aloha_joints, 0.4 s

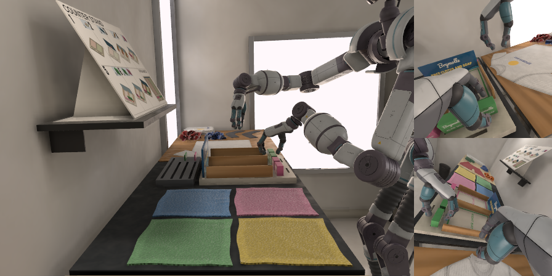R joints 64 61 -51 97 96 -65 -44, 670 -316 180, 0 0 -100, 37 93 0, 23, tips 21 36 153, 30 80 155, 6 80 155. L joints 36 12 -59 117 -7 -82 69, 522 -185 70, 11 -31 -95, -99 0 -11, 47, tips 21 -24 153, 30 -91 155, 5 -92 155. Torso joints 527. Base. Camera 724 1413 434, 7 -98 -18, -100 -6 -4
[0.635, 0.213, -1.034, 2.044, -0.125, -1.434, 1.199, 0.39, 0.021, -0.024, 0.153, 0.030, -0.091, 0.155, 0.005, -0.092, 0.155, 1.124, 1.063, -0.890, 1.697, 1.679, -1.141, -0.770, 0.19, 0.021, 0.036, 0.153, 0.030, 0.080, 0.155, 0.006, 0.080, 0.155, 0.527, 0.000, 0.000, 0.000]

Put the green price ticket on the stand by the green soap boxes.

[0.671, 0.203, -1.014, 2.102, -0.084, -1.515, 1.176, 0.40, 0.021, -0.024, 0.153, 0.030, -0.092, 0.155, 0.005, -0.092, 0.155, 1.176, 0.998, -0.906, 1.657, 1.520, -1.086, -0.491, 0.14, 0.021, 0.042, 0.152, 0.030, 0.075, 0.154, 0.006, 0.077, 0.154, 0.527, 0.000, 0.000, 0.000]
